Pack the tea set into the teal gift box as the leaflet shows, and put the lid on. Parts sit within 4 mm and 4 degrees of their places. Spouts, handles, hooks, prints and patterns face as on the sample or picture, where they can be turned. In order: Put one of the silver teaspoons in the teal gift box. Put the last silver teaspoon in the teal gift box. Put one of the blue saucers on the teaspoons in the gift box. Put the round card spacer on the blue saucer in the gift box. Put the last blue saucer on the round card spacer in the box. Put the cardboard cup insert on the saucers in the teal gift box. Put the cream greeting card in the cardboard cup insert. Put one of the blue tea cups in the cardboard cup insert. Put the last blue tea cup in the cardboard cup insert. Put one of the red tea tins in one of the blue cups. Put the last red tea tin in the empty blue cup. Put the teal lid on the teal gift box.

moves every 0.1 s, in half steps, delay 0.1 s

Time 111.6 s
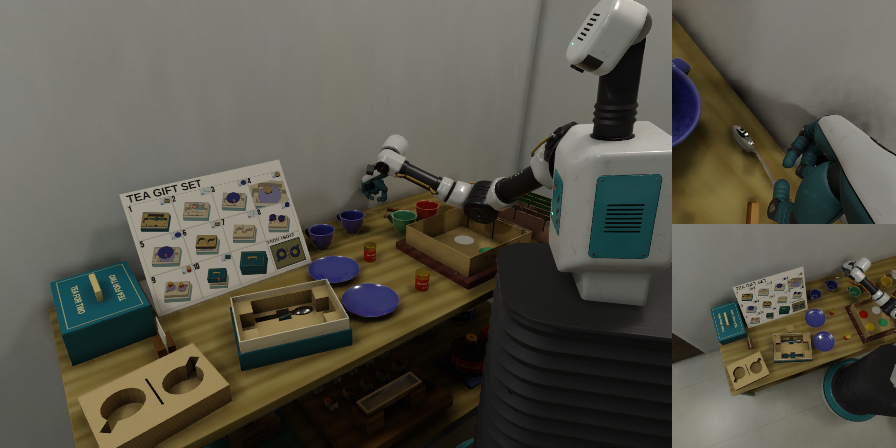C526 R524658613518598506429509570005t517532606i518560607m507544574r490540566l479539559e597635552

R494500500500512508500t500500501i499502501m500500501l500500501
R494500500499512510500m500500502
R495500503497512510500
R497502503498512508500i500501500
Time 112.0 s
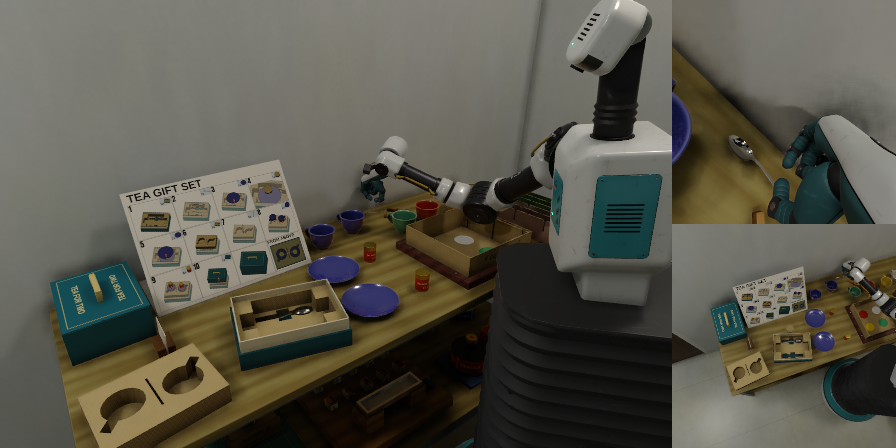C526 R522659613512599503435505576004t518533606i518560608m506544574r490540566l478539560e596635551

R495502503500512508500
R494502500499512510500
R494502500499512510500
R496502501499512510500
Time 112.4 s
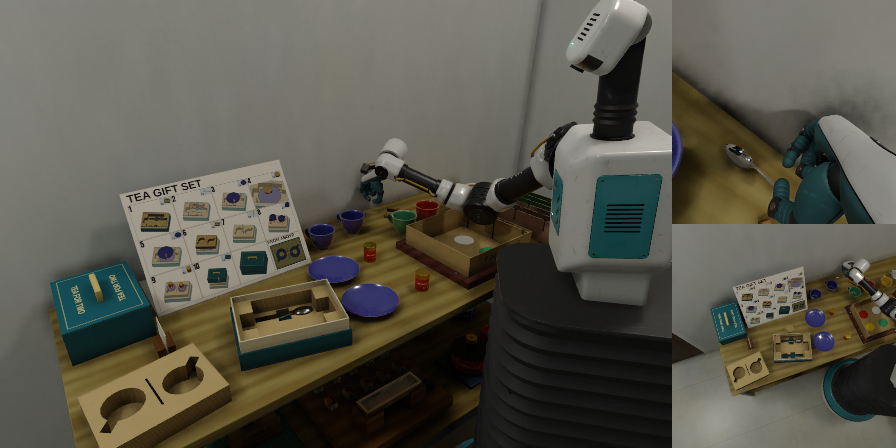C526 R520661614506600501442503581005t517533607i518561608m506544574r490540566l478539560e596635551

R496502501500512508500
R498504501498512508500
hold
hold
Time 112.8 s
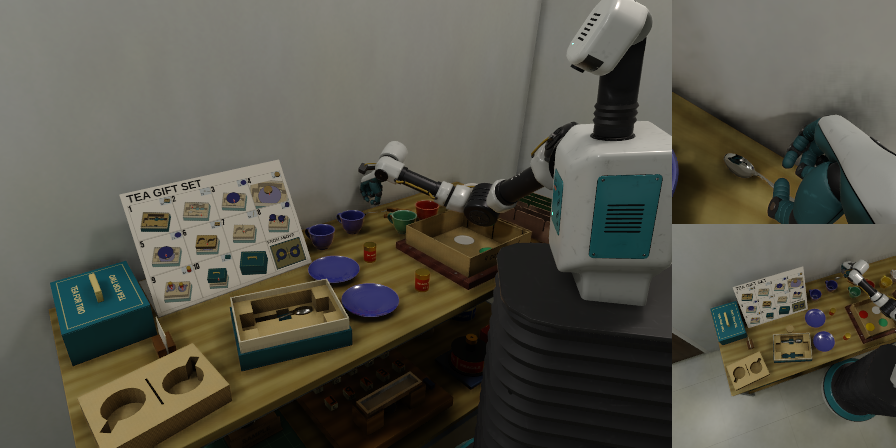C526 R519662614500600500449500586004t517533607i518560608m506544574r490540566l478539560e596636550

R502498501500500500500
hold
hold
R502514501
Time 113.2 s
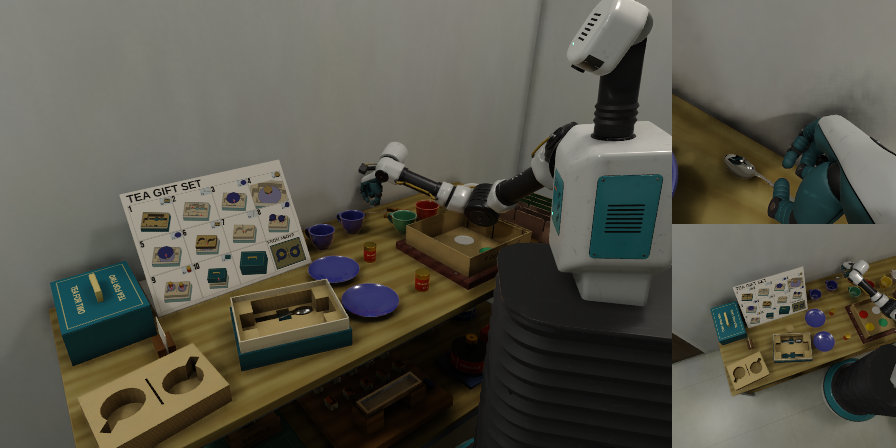C526 R519662615499600500449499586004t517533607i518560608m506544574r490540566l478539560e597636550

R504532501i499502501
R504540501
R502532501
R500526500501498498500
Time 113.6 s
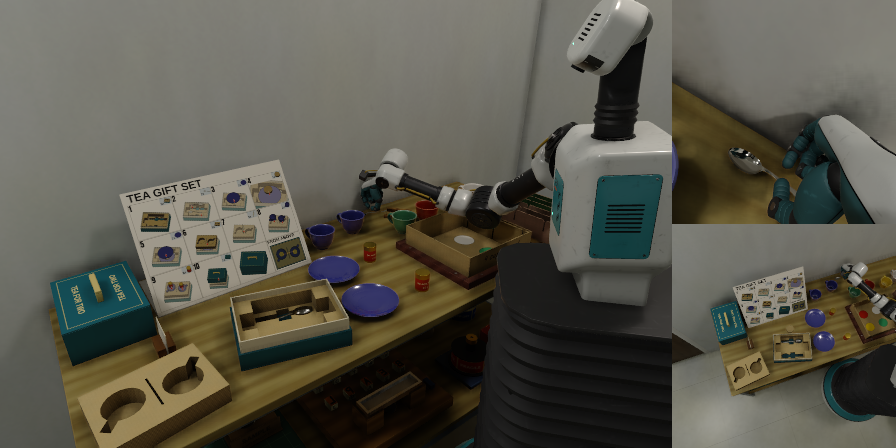C526 R519668615499600500449499586004t517533607i518560608m506544574r490540566l478539560e597638549

R500522500
R500512500i499503500
R502504501498500499500
hold
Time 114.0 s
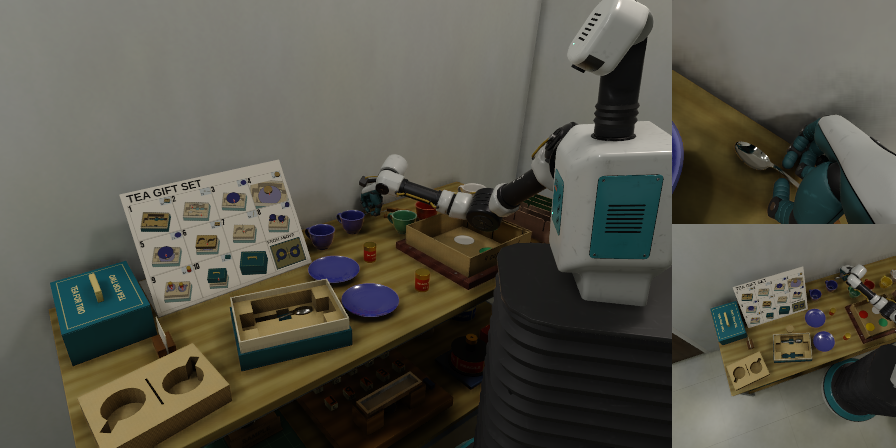C526 R519672615500600501448499585004t517533607i518560608m506544574r490540566l478539560e597639548

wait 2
Rt500505500i500496500
Ri501495500
R500496500i501495500
Ri501495500
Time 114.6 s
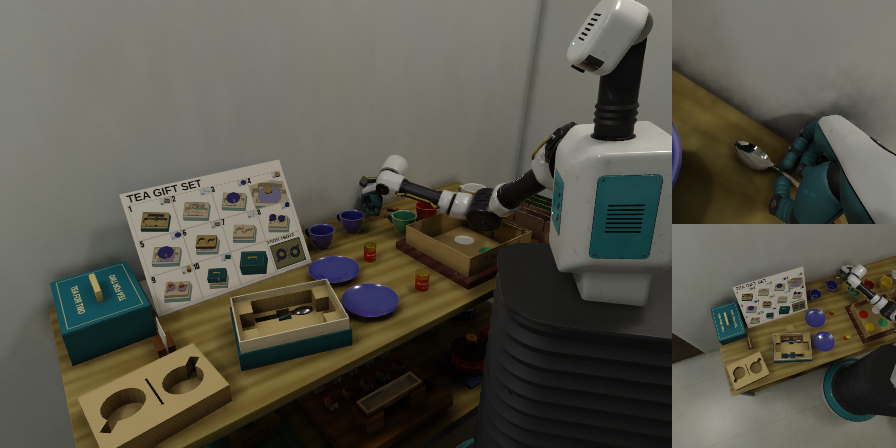C526 R519672615500600501448499586000t517536607i518558608m506544574r490540566l478539560e598639548

Ri500495500
Rt500497499i500499499
Rt500501498i500498498m500500499r500500499l501500499
Rt501504497i501497497m500500497r500500497l501500497
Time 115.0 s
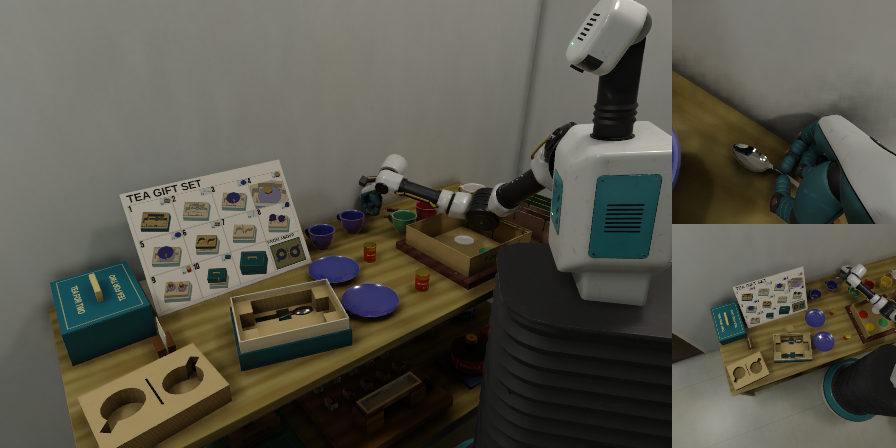C526 R519672615500600500448500586000t517536607i519554608m506544574r490540566l478539560e597639548

Ri501495497
Rt501505498i501495497m500500497r500500497l501500497
Ri501495498m500500497r500500497l501500497
Rm500500497
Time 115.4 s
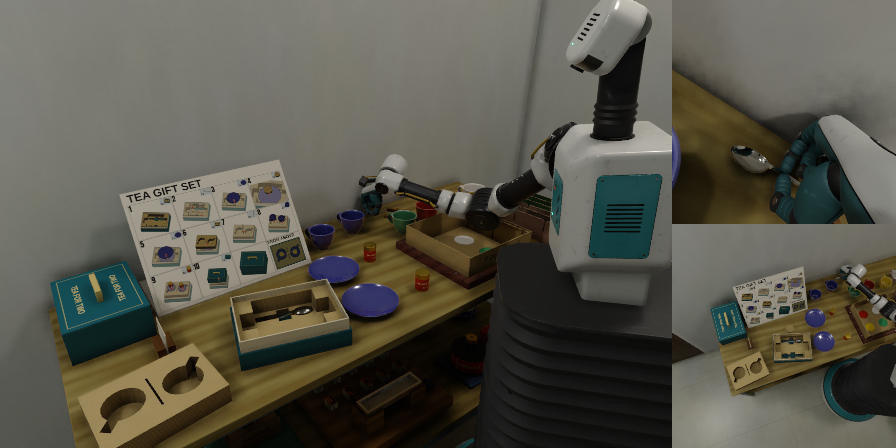C526 R519672615500600500448500586000t518537605i519553607m507544571r491540563l479539557e597639548

Rt500505498m500500497r500500497l500500498
Rm500500497l500500498
R501490498i500495498m500500497r499500497
R502484499t500503499i500497499m500500497r499501498l500501499
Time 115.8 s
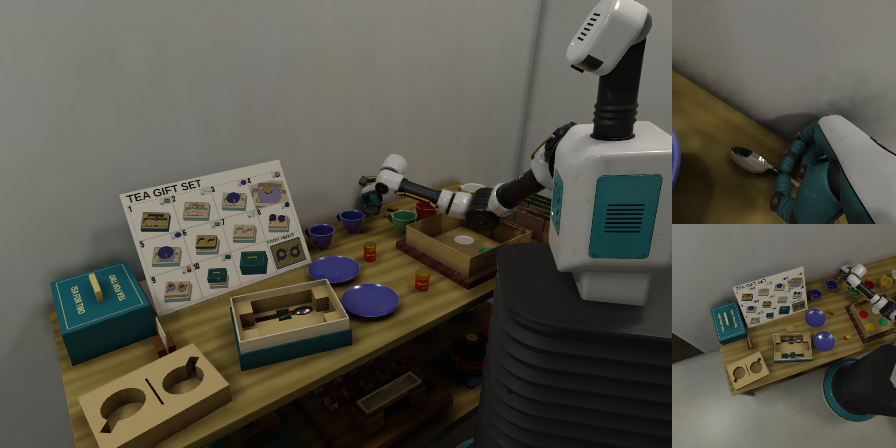C526 R519672615500600500448500586000t518538605i520552607m507544567r491540560l479539554e597639548

R502476499
R503472497m500500501r500502500l500501500
R501468496
R501466498
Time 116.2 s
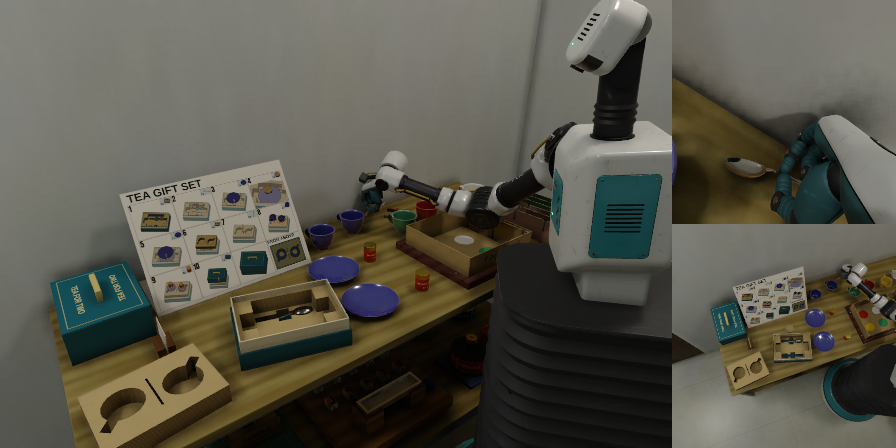C526 R519669615500600500448500586000t517538605i519552608m507544565r490540558l479540553e597638549

R501476498
Ri501496498m500500501r500500501l500500501
hold
hold
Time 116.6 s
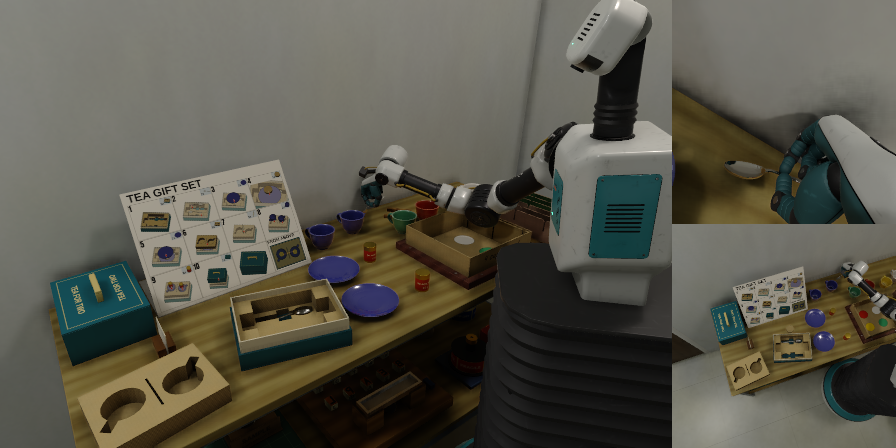C526 R519665615500600500448500586000t517538605i519552608m507544566r490541558l479540553e597637550

R498502491
R494510486
R492516485
R493518488
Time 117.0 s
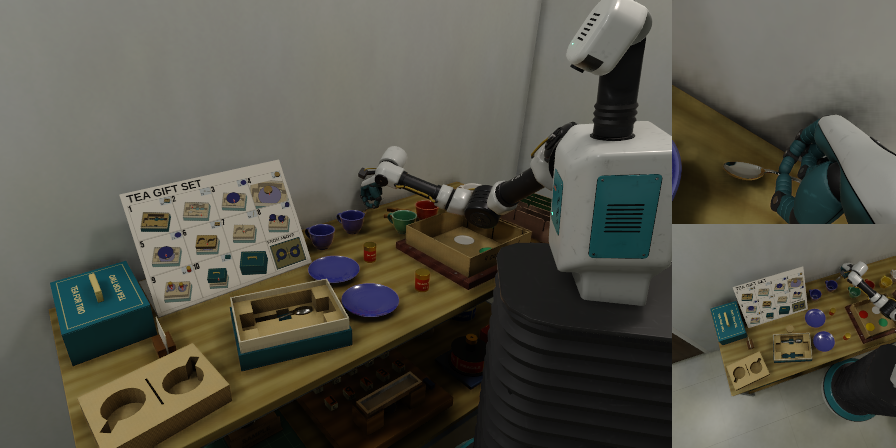C526 R518666614500600500448500585000t517538606i519552608m507544567r490541559l478540554e596638549

R498514493
R499512496
R501510496
R501508496
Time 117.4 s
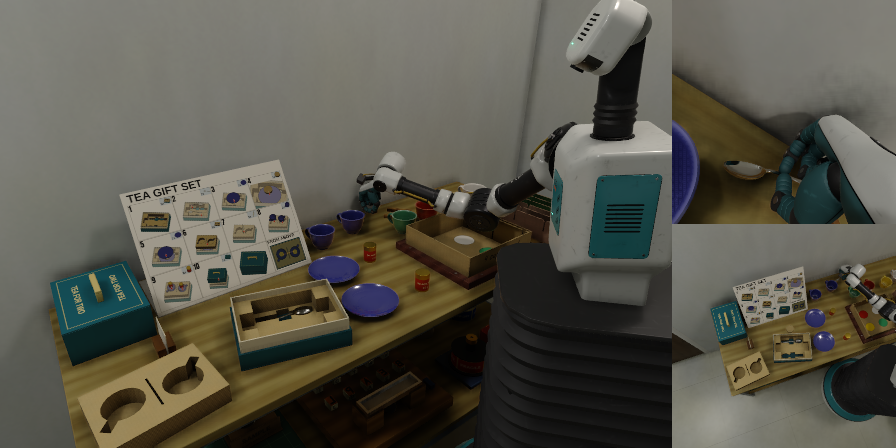C526 R517670613500600500448500586000t517538605i519552608m507544567r490541559l478540554e596639547

hold
hold
hold
Rt501501500i500498499
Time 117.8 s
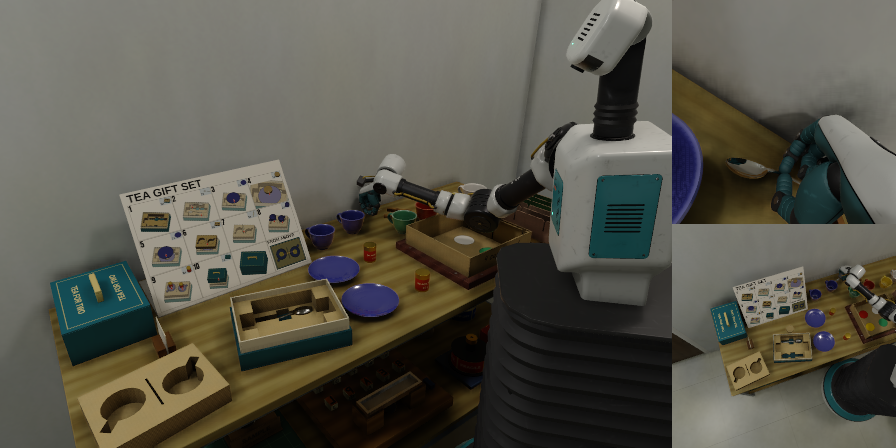C526 R517671613500600500448500586000t517538605i519552608m507544567r490541559l478540554e596639547

R503498497t501500500i500499500
R504498495t500498500i500502500
R506496493t500496501i500504500
R506494493
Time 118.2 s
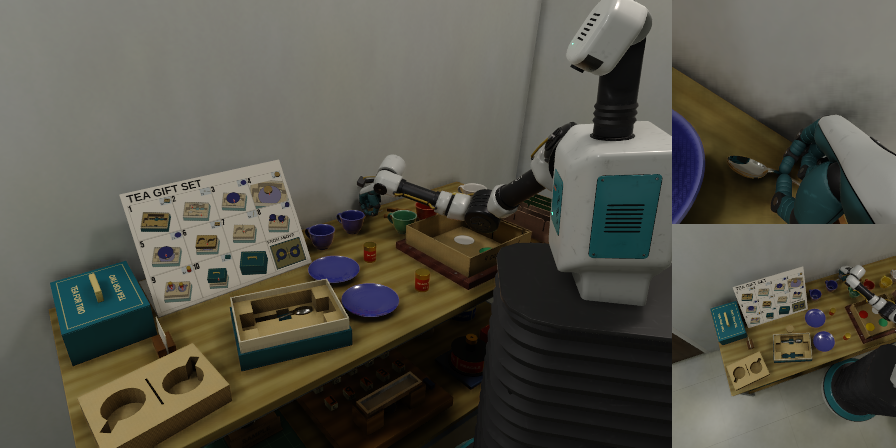C526 R518672612500600500448500585000t517537605i519553608m507544567r490541559l478540554e596639547

R506494493t500499500i499504500m500500501r500500501l500500501
R506496493t500501500i499503500m500500504r500499503l500500502
Rm500500505r500499505
R504496495m500500505l500500502
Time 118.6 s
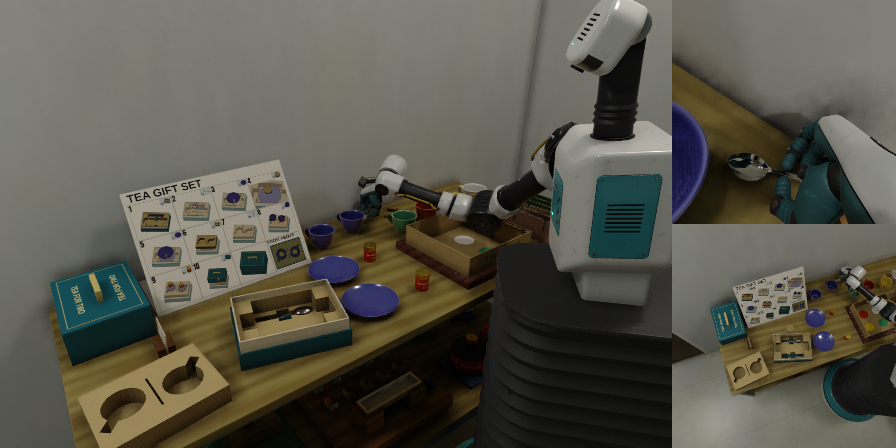C526 R519672611500600500448500586001t517535606i518558608m507544570r490541561l478540555e598640547

Rt501500500m500500502
Rm500500502r500500502l500500502
hold
hold
R501496498500488500500l501499502
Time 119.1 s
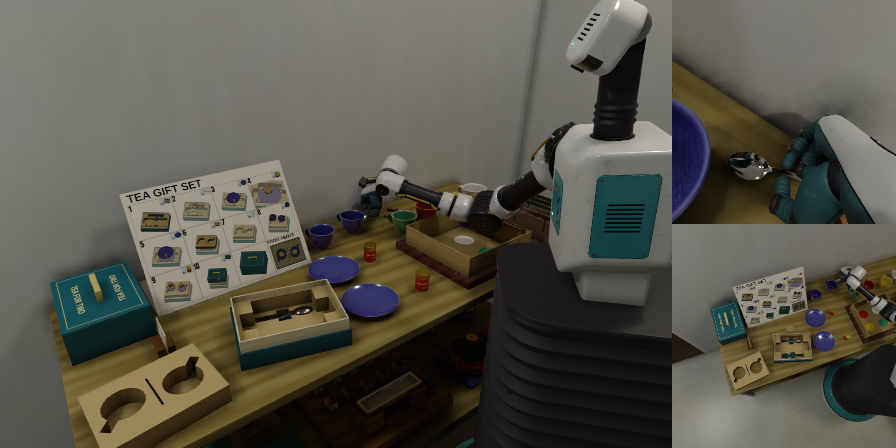C526 R519672611500600500448500585000t518536606i518559608m507544574r490540565l478540558e598640547

R501496498500478500500
R501496498500472500500
R501498498500472500500
R499496498500472500500
